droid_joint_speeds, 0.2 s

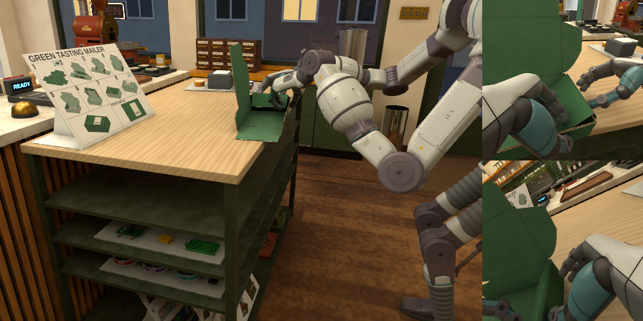R joints 54 45 -30 104 68 -43 57, 771 -144 918, 5 85 -53, 99 -11 -8, 57, tips 21 18 153, 30 95 155, 6 96 155. L joints 50 13 -28 118 23 -83 54, 689 -55 914, 2 -54 -84, -100 -5 1, 24, tips 21 -36 153, 30 -81 155, 6 -80 154. Torso joints 446. Base. Camera 469 1294 1240, 26 -88 -39, -96 -29 1

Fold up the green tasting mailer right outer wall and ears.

[0.03, -0.02, -0.01, -0.08, 0.12, 0.03, -0.16, 0.45, 0.002, -0.015, -0.001, 0.000, 0.010, 0.000, 0.000, 0.008, 0.000, 0.00, 0.00, 0.00, 0.00, 0.00, 0.00, 0.00, 0.81, 0.000, 0.000, 0.000, 0.000, 0.000, 0.000, 0.000, 0.000, 0.000, 0.000, 0.000, 0.000, 0.00]
